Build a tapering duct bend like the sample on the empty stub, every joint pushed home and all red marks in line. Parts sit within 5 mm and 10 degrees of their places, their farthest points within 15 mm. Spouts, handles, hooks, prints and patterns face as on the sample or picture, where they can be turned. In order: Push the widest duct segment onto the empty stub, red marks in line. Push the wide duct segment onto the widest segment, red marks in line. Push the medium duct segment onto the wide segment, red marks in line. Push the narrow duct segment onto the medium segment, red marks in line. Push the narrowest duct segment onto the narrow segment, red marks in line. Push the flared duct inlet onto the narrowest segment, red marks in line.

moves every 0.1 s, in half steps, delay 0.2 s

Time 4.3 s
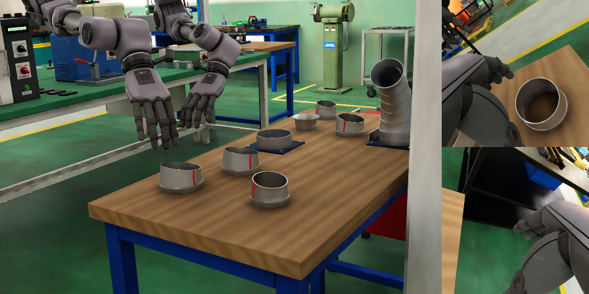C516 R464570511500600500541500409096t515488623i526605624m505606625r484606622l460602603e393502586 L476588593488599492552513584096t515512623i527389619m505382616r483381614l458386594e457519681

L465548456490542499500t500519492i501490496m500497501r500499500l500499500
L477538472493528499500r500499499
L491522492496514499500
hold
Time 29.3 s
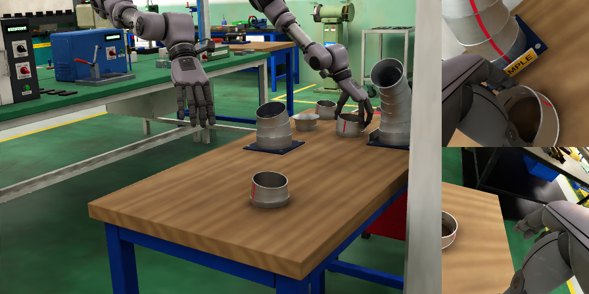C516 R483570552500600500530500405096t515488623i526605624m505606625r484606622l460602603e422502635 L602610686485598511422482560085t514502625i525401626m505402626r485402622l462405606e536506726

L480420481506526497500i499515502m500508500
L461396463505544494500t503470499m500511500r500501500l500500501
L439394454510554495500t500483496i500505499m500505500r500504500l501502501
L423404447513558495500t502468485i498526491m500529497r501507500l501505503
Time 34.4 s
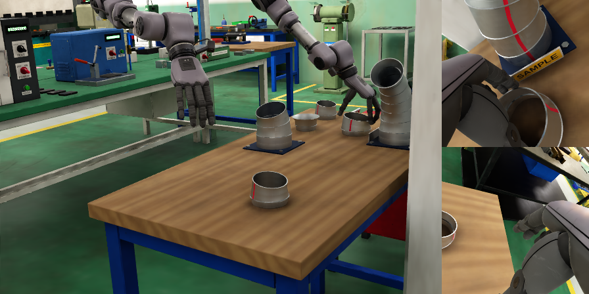C516 R483570552500600500530500405096t515488623i526605624m505606625r484606622l460602603e422502635 L608610689485598512413481546096t515510624i525400626m505398625r484399621l461400604e537506721

Lt500490502i500502500m500503500r500500501l500501500
L500500500t499490502r500503500l500502501
Lt500489502i500503501m500503501r500504500l500501500
Lt500488502i500504501m500503501
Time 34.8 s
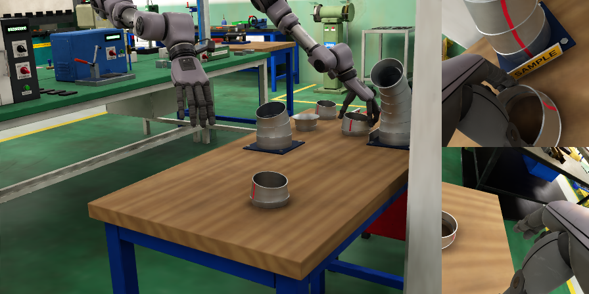C516 R483570552500600500530500405096t515488623i526605624m505606625r484606622l460602603e422502635 L608611689485598512413482546091t516506625i525400626m505399625r484400622l462404606e537506720

Lt500488502i500505501
Lt500488502i500506502m500504500
Lt501487502m500505500
Lt501486502i500507502
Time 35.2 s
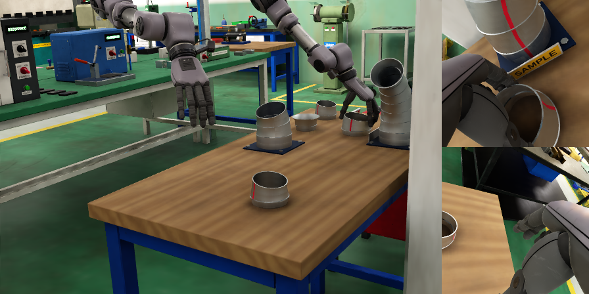C516 R483570552500600500530500405096t515488623i526605624m505606625r484606622l460602603e422502635 L608611689485598512413482546087t515503625i525401626m505401626r485404622l462406607e537506721

L499498501t501484502i499509502
L497480500500502500500t501483502m500505500
L493458496501510499500
L478430485501528496500t501484501i500509501m500509500r500504501
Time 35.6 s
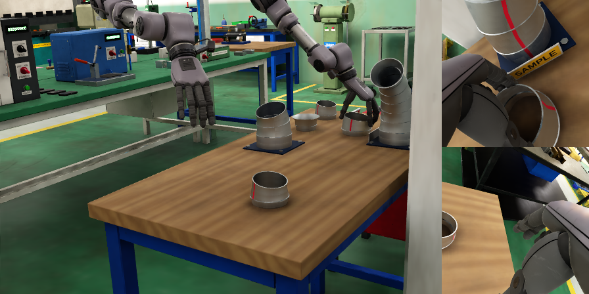C516 R483570552500600500530500405096t515488623i526605624m505606625r484606622l460602603e422502635 L607609689485598512413482546084t515501626i525402627m505400626r485404622l462405606e537506723

L458410472504546493500t500485501i500507501m500510500r500504501
L435408464505556491500t500489499i500504500m500503500r500503500l500502501
L421408456507558493500t500491498i500504499m500502500l501503502
L425426460505548494500t499519498i501491498m500503500l502511503
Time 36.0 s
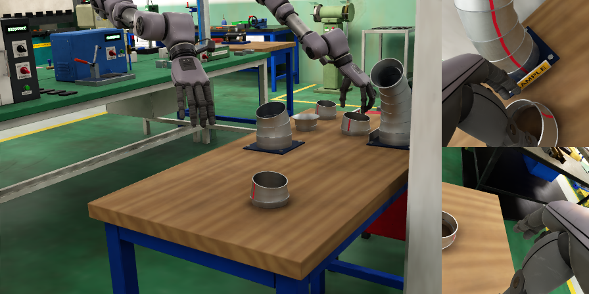C516 R483570552500600500530500405096t515488623i526605624m505606625r484606622l460602603e422502635 L600593684495598517428484568058t516483627i524411628m505409626r485407622l462406607e539498743

L457460476506528497500t499519498i501492498m500505500r500504500l502511502
L484490493t499511498i500496498m500505500
Lt500502499i500500499m500505500r500504500l501504500
L500500500499500501500t500497500i500503500m500505500r500504500l501504500
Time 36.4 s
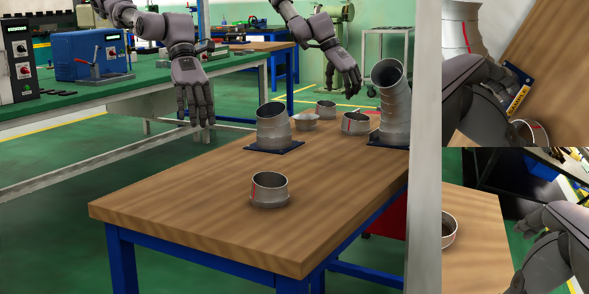C516 R483570552500600500530500405096t515488623i526605624m505606625r484606622l460602603e422502635 L591584679502598522444483581071t515497625i525406626m505414626r485411622l465418609e540492750

Lt500495500i500504500m500505500r500504500l501505500
Lt500496500m500505500r500505500l501504500
Lt500496500i500503500m500505500r500505500l501504500
Lt500496500i500504500m500505500r500505500l501504500
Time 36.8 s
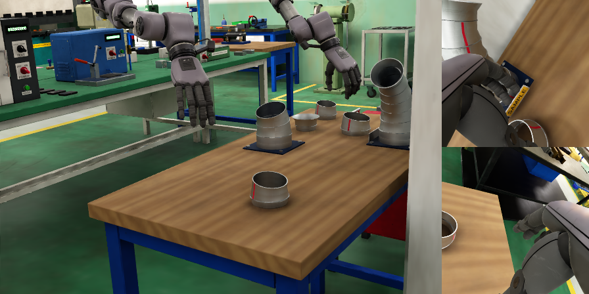C516 R483570552500600500530500405096t515488623i526605624m505606625r484606622l460602603e422502635 L591584679502598521444483581062t515492625i524410626m505420626r486416622l466423609e540492750

Lt500496500i500504500m500506500r500505500l501504500
Lt500496500i500504500m500506500r500505500l501504500
Lt500496500i500504500m500506500r500505500l501504500
Lt500495500i500504500m500506500r500505500l501505500
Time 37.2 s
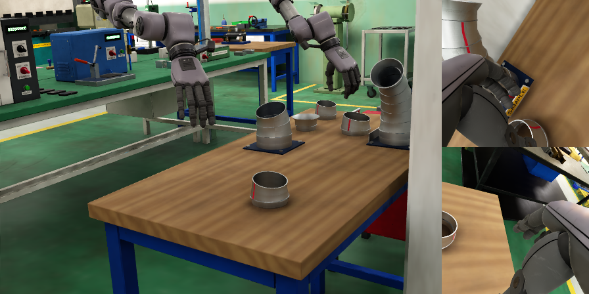C516 R483570552500600500530500405096t515488623i526605624m505606625r484606622l460602603e422502635 L591584679502598521444483581052t515488625i524415626m505427626r486422622l467428609e540492750

Lt500495500i500504500m500506500r500506500l501505500
Lt500495500i500505500m500506500r501506500l501505500
Lt500495500i500505500m500506500r501506500l501505500
Lt500495500i500505500m500506500r501506500l501505500
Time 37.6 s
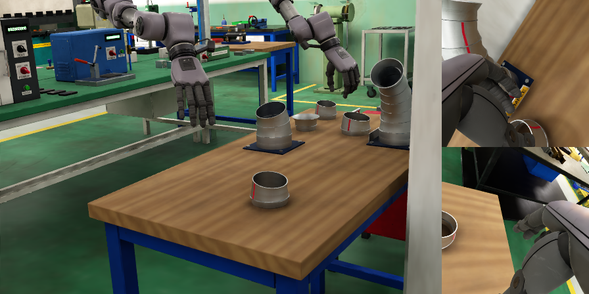C516 R483570552500600500530500405096t515488623i526605624m505606625r484606622l460602603e422502635 L591584679502598521444483581039t515482625i523420626m505435626r487429622l468434609e540492750

Lt500495500i499505500m500506500r501506500l501506500
Lt500494500i499506500m500506500r501506500l501506500
Lt500494500i499506500m500506500r501506500l501506500
Lt500494500i499506500m500506500r501506500l501506500
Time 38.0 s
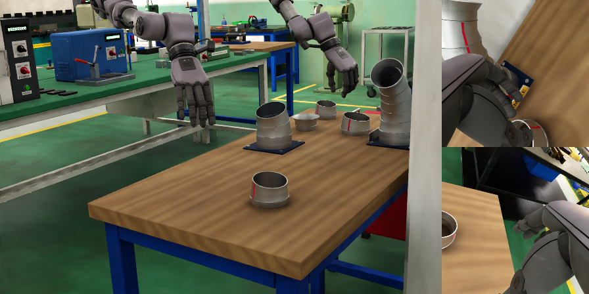C516 R483570552500600500530500405096t515488623i526605624m505606625r484606622l460602603e422502635 L591584679502598521444483581026t515476625i523427626m505443626r488437622l470441610e540492750

Lt500494500i499506500m500505500r501506500l501505500
Lt500494500i499506500r501506499
Lt500494500i499506500r501506499
Lt500494500i499506500
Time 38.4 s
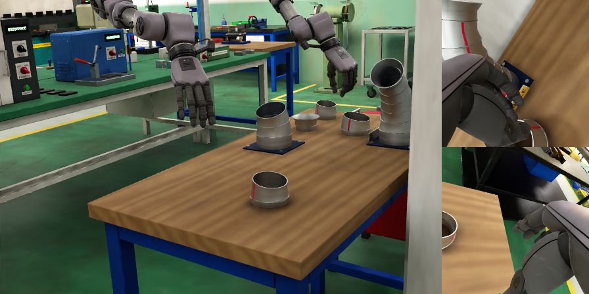C516 R483570552500600500530500405096t515488623i526605624m505606625r484606622l460602603e422502635 L591584679502598521444483581013t515469625i522434626m505449626r488444622l471447610e540492750

Lt500494500i499506500
L503502503500498500500t500500499i500503500m500492500r499493500l499495500
L519514512499490504500t500505500i500498500m500489500l498491500
L540530524496480510500t500509500i501493500m500487500r499488500l497487500
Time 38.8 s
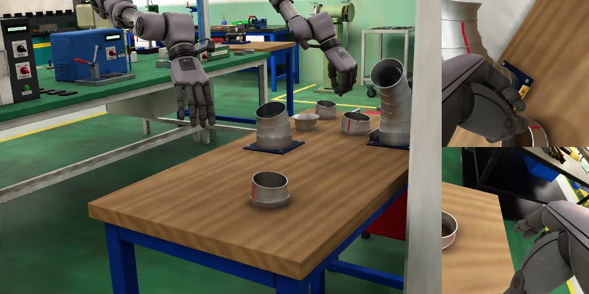C516 R483570552500600500530500405096t515488623i526605624m505606625r484606622l460602603e422502635 L591584679502598521444483581002t515462625i521442626m505448626r489447621l471447610e540492750

L569548537493474513500t500511500i501490499m500488499r499488500l498491500
L588558544492472512500t500511500i501489500m500489500r499488500l498490500
L575556534493476510500t500511500i501489500m500489500r499489500l498491500
L547546523495484506500t500511500i501490500m500489500r499489500l498489500
